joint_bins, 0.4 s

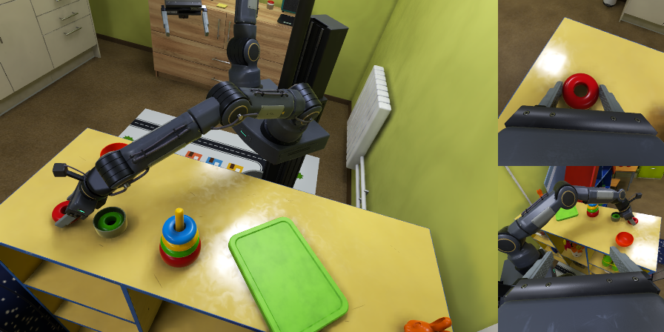R joints -16 -9 -8 110 35 65 101, 355 -84 331, 19 81 -55, 97 -25 -4, 110. L joints 3 71 -15 35 28 40 128, 809 218 20, 60 -29 -75, -45 -89 -1, 70. Torso joints 531. Camera 709 801 705, -44 -56 -70, -85 50 15

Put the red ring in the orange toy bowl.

128 128 128 128 128 128 128 255 127 127 127 126 127 131 130 151 128
